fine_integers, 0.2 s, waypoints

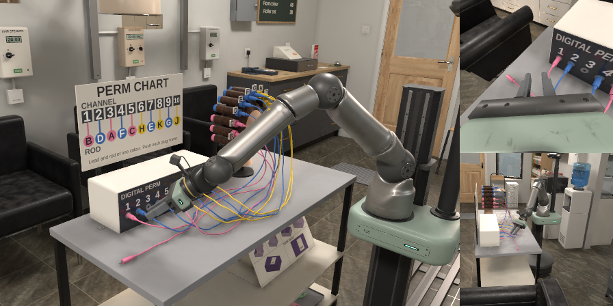R 670 -435 898, 51 -62 -60, -77 -63 0, 22. Base. Camera 1343 374 1429, -74 -59 -32, -64 77 4
66958,-43467,89779,22678,-10706,11341,2160,0,0,0

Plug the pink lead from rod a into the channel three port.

68283,-42640,89764,23909,-9049,12001,2160,3,-2,-2
